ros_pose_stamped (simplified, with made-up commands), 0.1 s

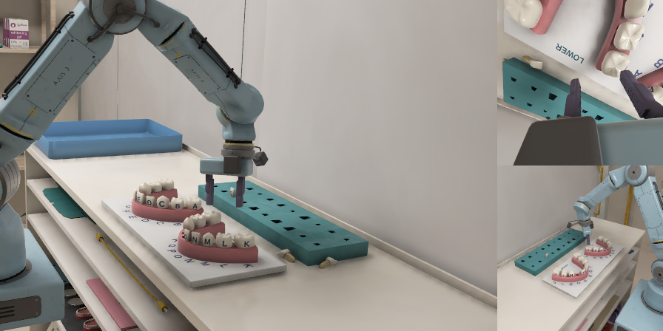R 531 -120 97, -6 -16 -98, -66 75 -8, 54. Base. Camera -87 -1200 471, 50 84 -23, 87 -50 6
pose: {position: {x: 0.5305, y: -0.1204, z: 0.0966}, orientation: {x: 0.348, y: -0.933, z: 0.065, w: 0.059}}
gripper: {position: 0.0539}
base: {forward: 0.0000, left: 0.0000, turn_left: 0.000}

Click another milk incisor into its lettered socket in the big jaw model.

pose: {position: {x: 0.5588, y: -0.1743, z: 0.0937}, orientation: {x: 0.228, y: -0.972, z: 0.043, w: 0.046}}
